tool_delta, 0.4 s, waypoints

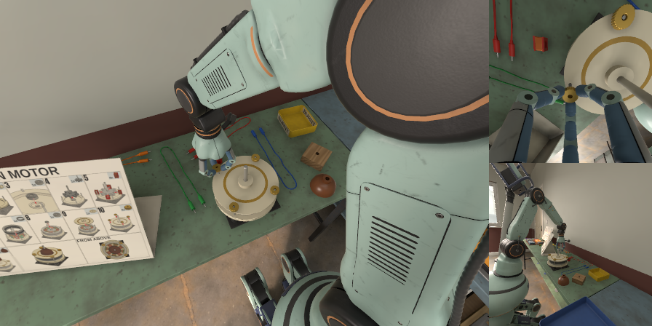R -81 496 334, 1 100 0, 47 -1 -88, 20, tips 0 -19 147, 16 8 146, -14 9 146. Base. Head -25 55. Camera 623, 0 82 57, 100 0 0

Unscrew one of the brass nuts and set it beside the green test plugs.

R459535470500500567485t500513493i486490492m510491494 B500501500 E499500
